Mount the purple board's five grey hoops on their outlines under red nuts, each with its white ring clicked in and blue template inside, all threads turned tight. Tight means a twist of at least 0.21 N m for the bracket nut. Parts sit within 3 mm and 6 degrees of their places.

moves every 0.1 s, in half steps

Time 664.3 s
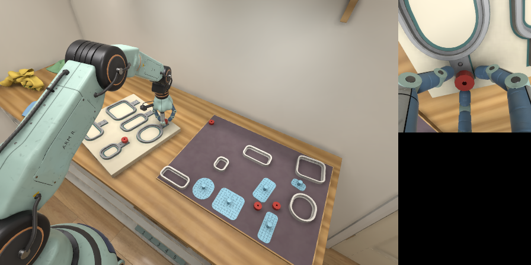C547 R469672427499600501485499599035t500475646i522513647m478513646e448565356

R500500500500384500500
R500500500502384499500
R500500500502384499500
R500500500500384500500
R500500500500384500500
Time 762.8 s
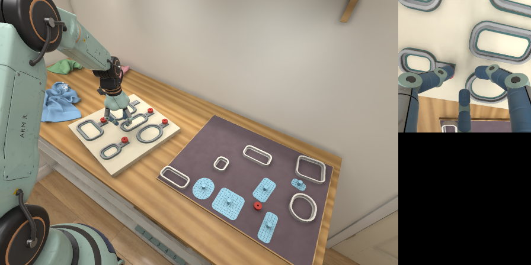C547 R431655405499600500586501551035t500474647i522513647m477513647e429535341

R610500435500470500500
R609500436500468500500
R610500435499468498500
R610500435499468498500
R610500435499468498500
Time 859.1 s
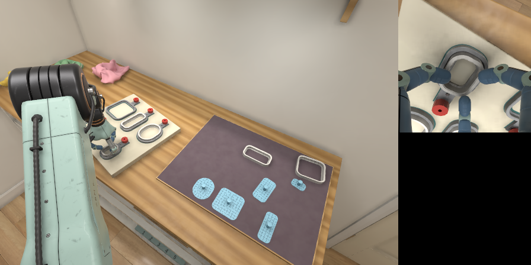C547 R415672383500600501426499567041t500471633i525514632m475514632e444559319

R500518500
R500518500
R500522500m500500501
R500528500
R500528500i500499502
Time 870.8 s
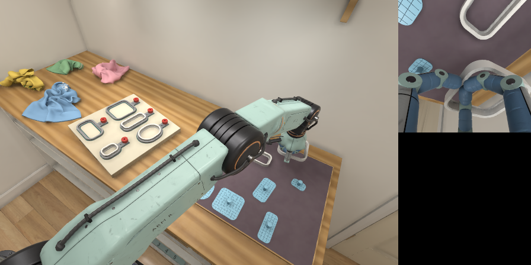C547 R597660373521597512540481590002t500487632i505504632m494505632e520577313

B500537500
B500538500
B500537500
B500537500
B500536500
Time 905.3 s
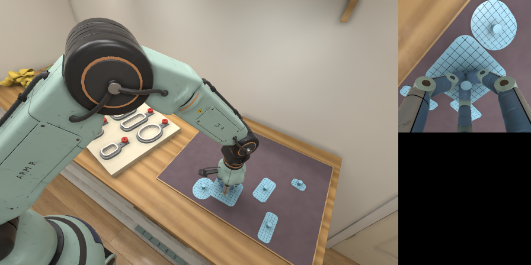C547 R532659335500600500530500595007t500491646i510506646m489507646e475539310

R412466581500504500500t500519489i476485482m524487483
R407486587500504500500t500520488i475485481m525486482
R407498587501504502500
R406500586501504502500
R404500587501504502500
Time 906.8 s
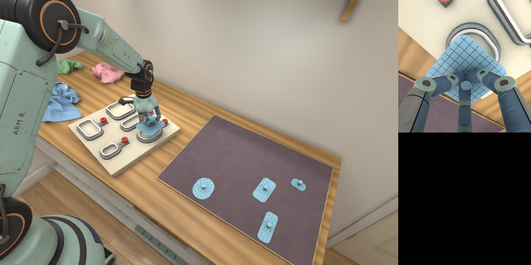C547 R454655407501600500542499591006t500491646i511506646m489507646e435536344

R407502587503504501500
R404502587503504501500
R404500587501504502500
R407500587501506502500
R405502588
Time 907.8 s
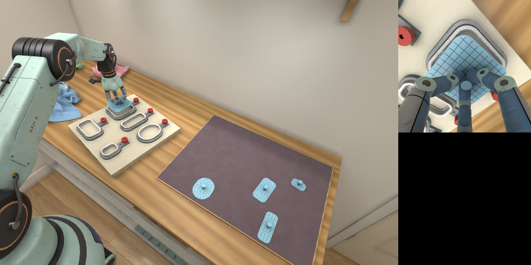C547 R409664449501600501549498587006t500491646i511506646m489507646e411568367

R495536506
R500520500t500517490i476488484m522488484
R502506499500500500500t500513493i481490488m518491488
hold
Rm518490488
hold
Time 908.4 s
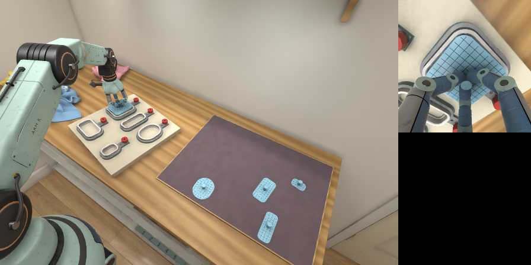C547 R409667449501600502549498587007t500491646i511506646m489507646e410572368

R500500500501504502500
R502500499501508504500
R502500499499506503500
hold
R500506500
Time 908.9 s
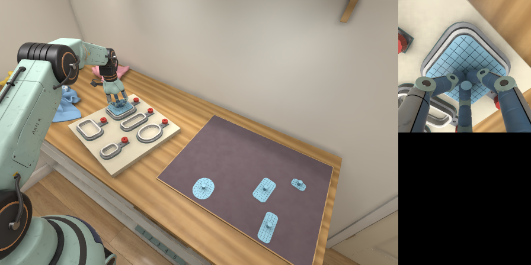C547 R409667449499600502552499585007t500491646i511506646m489507646e411572368

R500512500
R500514500
R500514500
R500512500
R500508500
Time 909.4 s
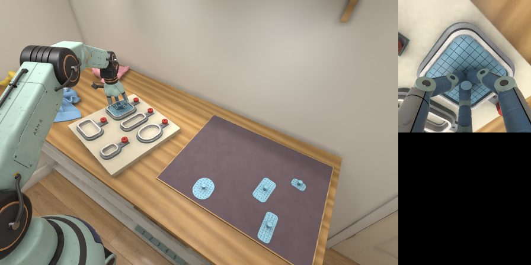C547 R409671449499600502552499585007t500491646i511506646m489507646e411574369

R500504500
hold
hold
Rt500510495i485493491m514492491
Rt500503498i495497497m505497497
Rt500499500i501500500m499501500
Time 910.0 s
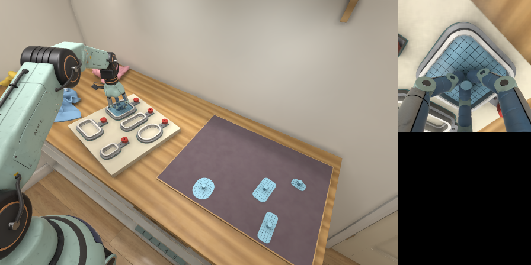C547 R409671449499600502552499585007t500491646i511507646m489507646e411574369

Rt500497500i503501500m497502500
Rt500495500i504502500m496502500
Rt500489500i507504500m492504500
Rt500491500i505503500m495503500
Rm497501500
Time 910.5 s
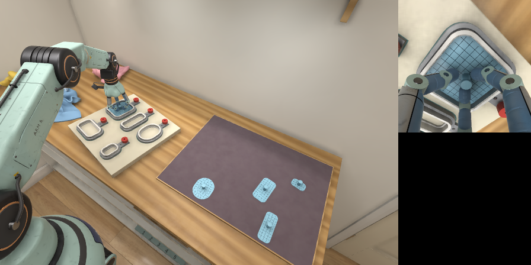C547 R409671449499600502552499585024t500480647i517510647m482511646e411574369

R500498500
R500484500m500499501
R503466498t500499500i501501500m500500501
R510440490
R523428477
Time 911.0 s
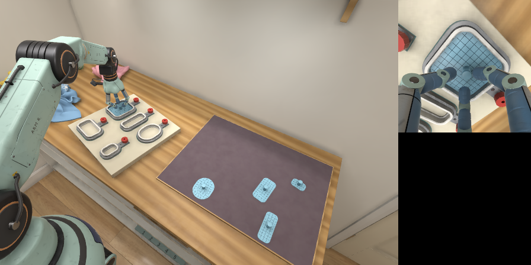C547 R410664448499600502552499585027t500478646i519511647m481511647e411569367

R551440451500496500500
R578464426500494500500
R589482413500494500500
R591492409497494499500
R591498409497494499500
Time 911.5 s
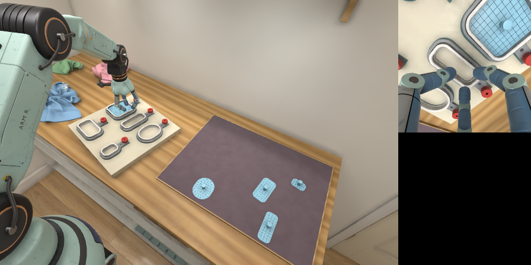C547 R429655429499600503548498588028t500478646i519511647m481511647e422546355

R592500411497494499500
R590500412497494499500
R590500412499494498500
R590498412499494498500
R590498412497494499500
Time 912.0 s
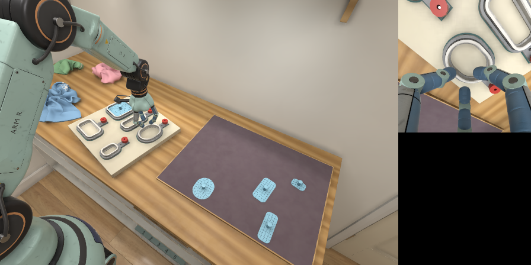C547 R454655404499600502543498590028t500478646i519511647m481511647e434534342

R592500411497494499500
R590500412499494498500
R590500412499494498500
R590500412497494499500
R592500411497494499500
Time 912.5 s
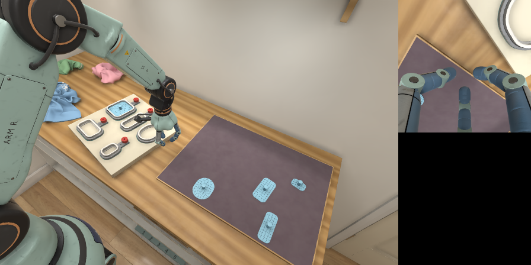C547 R479655379499600502537499593028t500478646i519511647m481511647e446529330

R592500411498494497500
R590500412498494497500
R589502413497494499500
R590512412497494499500
R586524417499494498500
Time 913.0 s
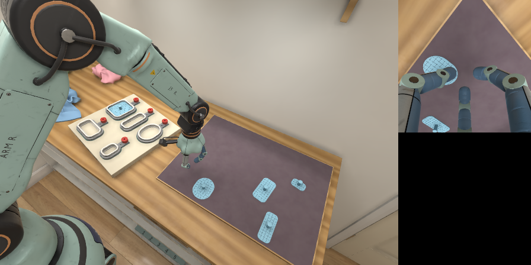C547 R504656354499600501532500595028t500478646i519511647m481511647e458530319

R567540435499494498500
R545554455
R523550477
R509536492
R503518498
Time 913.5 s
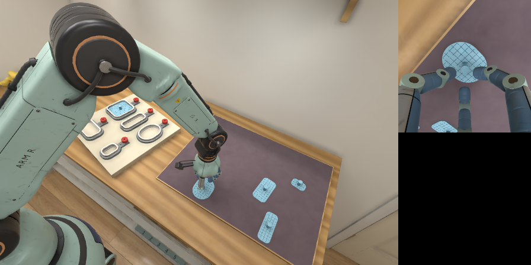C547 R515667343500600500529500596028t500478646i519511647m481511647e469537317

hold
hold
hold
R499514503
R501530504
R502534503
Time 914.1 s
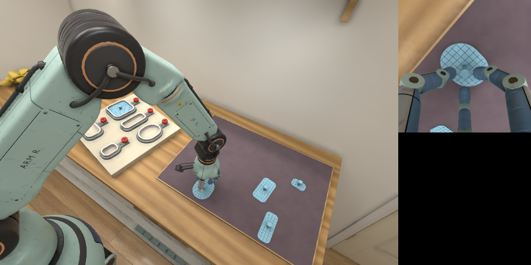C547 R515671344500600500529500596028t500478646i519511647m481511647e470539318

R500534500
R500526500
R500516500
R500508500
hold
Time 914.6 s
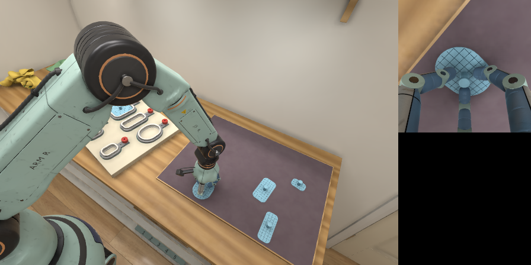C547 R516677344500600500529500596028t500478646i519511647m481511647e473543320

hold
Rt500505500i496497500m505497500
hold
Ri496497500m505497500
Rt500505500i495498500m505497499
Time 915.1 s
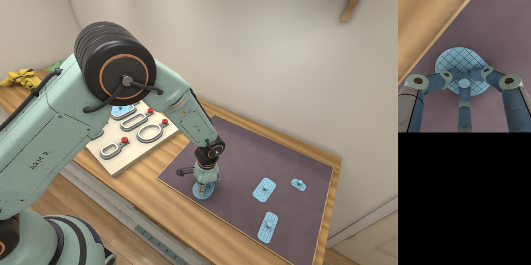C547 R516677344500600500529500596018t500483646i516509647m486508647e473543320

Rt500505500i495498500m505497499
Ri495498500m505497500
Rt500505500i495497500m504498500
Rt500501499i498499499m501499499
Rt500509495i489493493m511494493
Rt500516490i480488485m520488485
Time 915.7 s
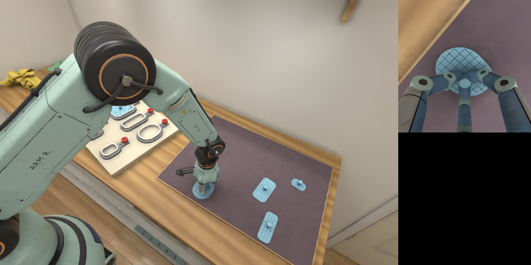C547 R515677344500600500529500596009t500487646i511507647m490506647e473543320

Rt500521487i475485480m525485480
Rt500520488i476486481
Rt500519489i476486482m524487482
hold
Ri477485482
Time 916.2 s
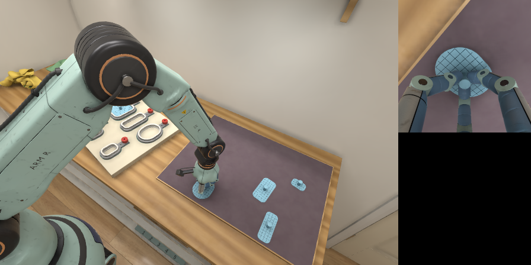C547 R516677344500600500529500596006t500488645i510507646m491505645e473543320

R500498500
R500484500
R498464501
R495436503
R487418513500502500500
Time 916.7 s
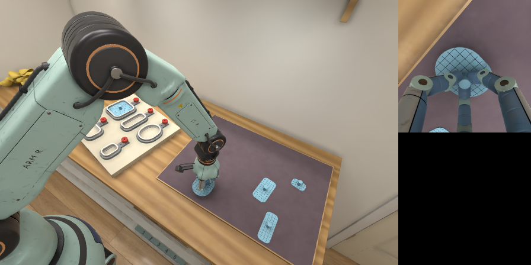C547 R515669344500600500529500596006t500488645i510506646m491505645e469538318

R462422540500504500500
R436440570500504500500
R419468587499504503500
R413486593499506503500
R413498593501506502500
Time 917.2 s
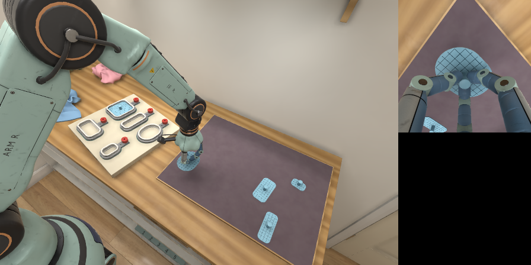C547 R498656362500600500533500594006t500488645i510506646m491505645e455530323

R413500596501506502500
R413500593501506502500
R413500593501506502500
R413502593501506502500
R413504593501506502500
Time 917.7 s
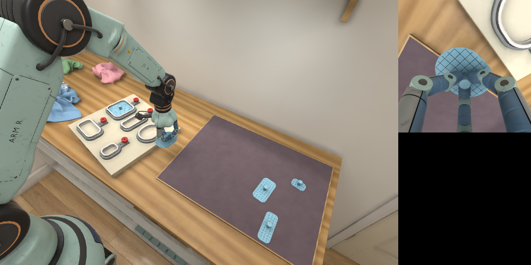C547 R474656388500600500539500592006t500488645i510506646m491505645e443532335

R411508594503506501500
R417516588503504501500
R433532569501504502500
R453546549
R478546525
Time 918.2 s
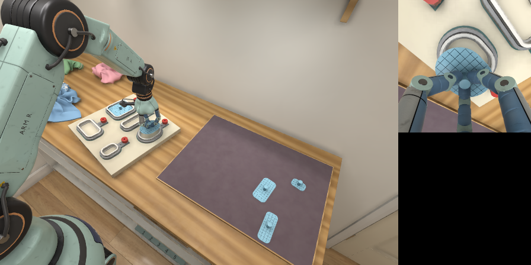C547 R454662409499600500543500590006t500488645i510506646m491505645e435542348

R495534506
R500518500
Ri477484483
hold
hold
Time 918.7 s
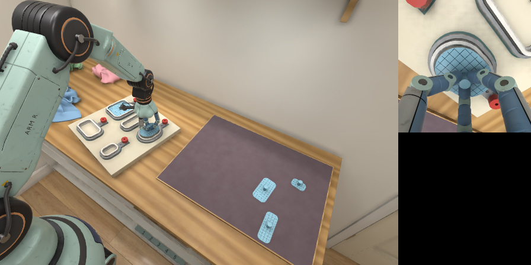C547 R454667410499600501543500590006t500488645i510506646m491505645e435545351

R501504497501500502500
R499506496
R499504496
hold
R500506500
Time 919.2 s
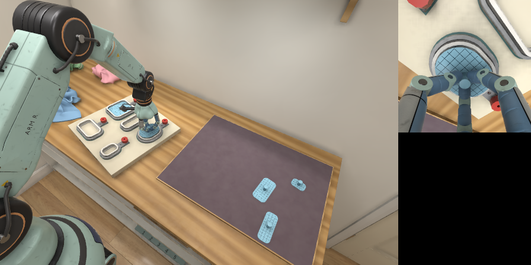C547 R454668409498600501543500590006t500488645i510506646m491505645e436545350

R500512500
R500514500
R500514500
R500512500
R500508500
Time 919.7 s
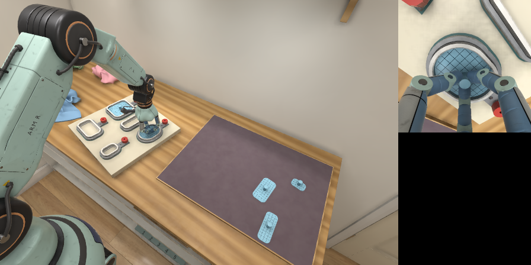C547 R454671409498600501543500590006t500488645i510506646m491505645e436547352

R500504500
hold
hold
Rt500515492i482487487m518490488
Rt500505498i493495497m506496497
Rt500499500i501501500m499500500
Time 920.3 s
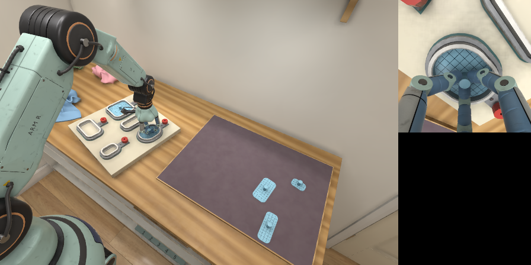C547 R454672409498600501543500590008t500487646i511506646m491505646e436547352

Rt500497500i503502500m497502500
Rt500495499i504503499m496503499
Rt500492500i506504500m493505500
Rt500494501
Rt500497501i504502501
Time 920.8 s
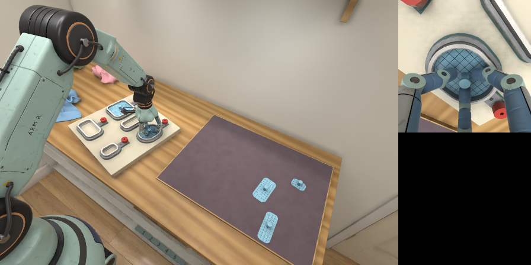C547 R454672409498600501543500590024t500479646i517510646m483510646e436547352

R500498500m498501501
R500484500
R502464499t500499500i501500500m498500501
R512440489m499500500
R528426476
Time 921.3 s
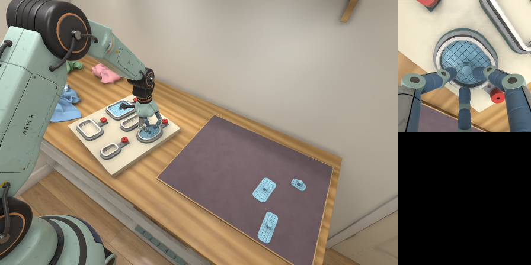C547 R455662408499600502543499590027t500478647i519511647m481511647e436542348

R557442452
R585468430497502499500
R598486419497504499500
R599496418
R599500418499504498500
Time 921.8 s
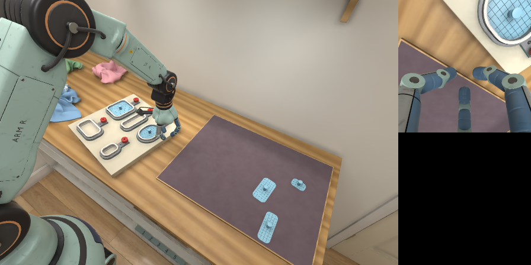C547 R479655388499600501545500589027t500478647i519511647m481511646e445534336

R601500417
R600500415499502498500
R598502417499504498500
R598500417
R600500415497502499500
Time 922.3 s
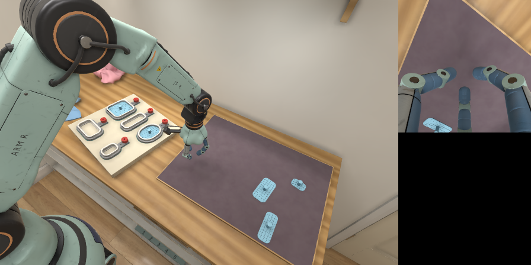C547 R506655364499600501547500588027t500478647i519511647m481511646e458533325

R599502418497504499500
R599502418499504498500
R598500417
R599500418499504498500
R600502415499504498500
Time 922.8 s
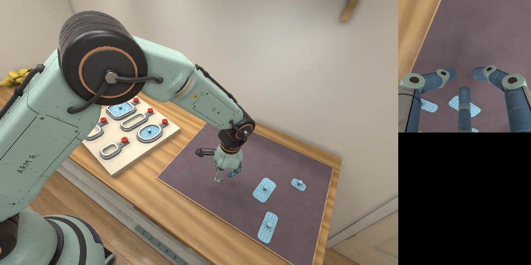C547 R534655341499600501550500586027t500478647i519511647m481511646e472538314

R600502415
R599500418499504498500
R599502418
R598512419499502498500
R593522420501502497500
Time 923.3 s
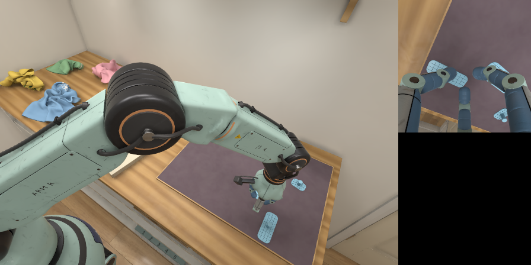C547 R561657318499600500552500585027t500478647i519511647m481511646e487551302

R574540438501504497500
R552552455
R528550476
R512536492
R503518501
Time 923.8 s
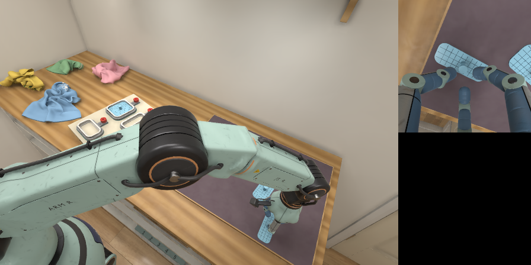C547 R571668309500600501553500584027t500478647i519511647m481511646e496565297

R500506500
hold
hold
R497514499
R496526498500498500500
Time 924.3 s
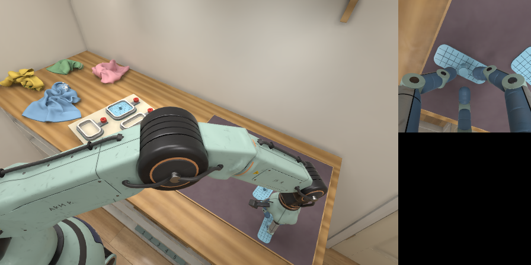C547 R570670309500600500553500585027t500478647i519511647m481511646e496566297

R498532497
R499530498
R500524500
R500516500
R500508500
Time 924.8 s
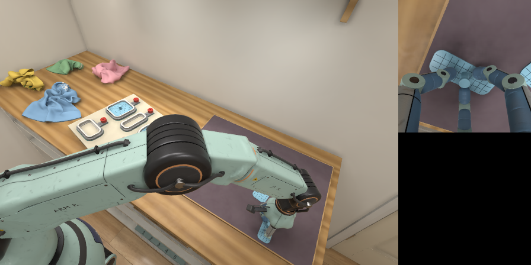C547 R570677309500600500553500585027t500478647i519511647m481511646e497570297

hold
hold
Rt500505500i496498500m504498500
hold
Rt500505500i496498500m504498500
Rt500505500i495497500m504498500
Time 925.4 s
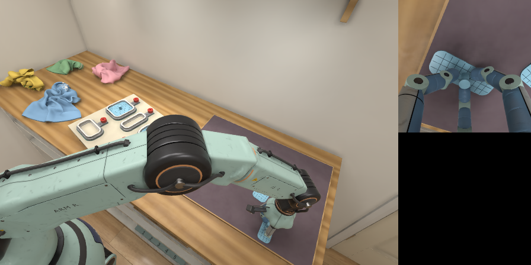C547 R570677309500600500553500585019t500483647i516509647m485509647e497570297

Rt500505500m504498500
Rt500505500i495497500m504498500
Rt500505500i495497500m504497500
Rt500501500i497498500m505497500
Rt500505497i494496496m506496496
Rt500513493i484491489m516491490
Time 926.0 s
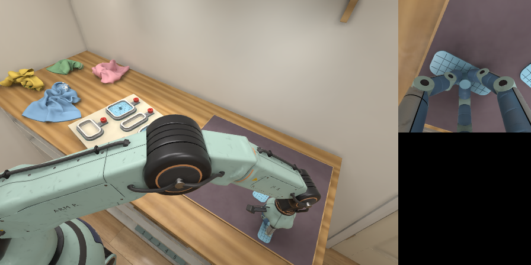C547 R570677309500600500553500585009t500488647i511506648m489506648e497570297

Rt500519489i477487483m522487483
Rt500515492i481490488m518490488
Ri482490488
hold
hold
R500482500
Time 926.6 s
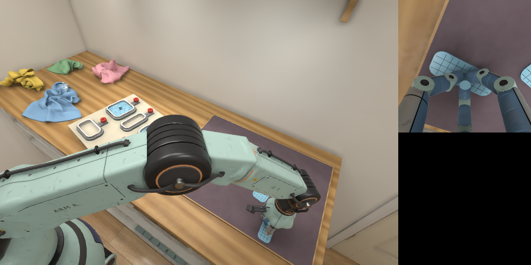C547 R570677309500600500553500585007t500489646i510506646m490506646e497570297

R498460501
R493434507
R479418519
R450426544498502501500t500515491i481489487m519489487
R420448567498504501500
